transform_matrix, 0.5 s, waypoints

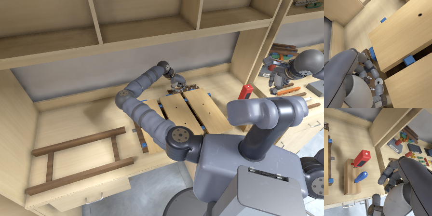R 360 -81 1136, 0 0 -100, 100 0 0, 10, tips 18 29 106, 18 65 108, 6 43 74, -10 40 66, -22 39 59. L 574 329 846, 1 0 -100, -61 79 0, 5, tips 18 -32 107, 19 -60 108, 7 -44 65, -10 -42 58, -22 -41 52. Base. Camera -314 183 1624, 66 19 -72, 28 -96 1
right matrix: -0.001 1.000 0.002 0.360 1.000 0.001 0.004 -0.081 0.004 0.002 -1.000 1.136; gripper: 0.010; thumb: 0.018 0.029 0.106; index: 0.018 0.065 0.108; middle: 0.006 0.043 0.074; ring: -0.010 0.040 0.066; little: -0.022 0.039 0.059
left matrix: -0.795 -0.607 0.005 0.574 -0.607 0.795 0.004 0.329 -0.006 0.000 -1.000 0.846; gripper: 0.005; thumb: 0.018 -0.032 0.107; index: 0.019 -0.060 0.108; middle: 0.007 -0.044 0.065; ring: -0.010 -0.042 0.058; little: -0.022 -0.041 0.052
base: 0.000 0.000 0.000

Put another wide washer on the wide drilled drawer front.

right matrix: -0.001 1.000 0.003 0.360 1.000 0.001 0.004 -0.082 0.004 0.003 -1.000 1.135; thumb: 0.017 0.029 0.106; little: -0.021 0.039 0.059
left matrix: -0.922 -0.387 -0.003 0.456 -0.387 0.922 0.000 0.313 0.003 0.001 -1.000 0.871; gripper: 0.000; thumb: 0.018 -0.035 0.105; index: 0.019 -0.056 0.106; little: -0.021 -0.041 0.053
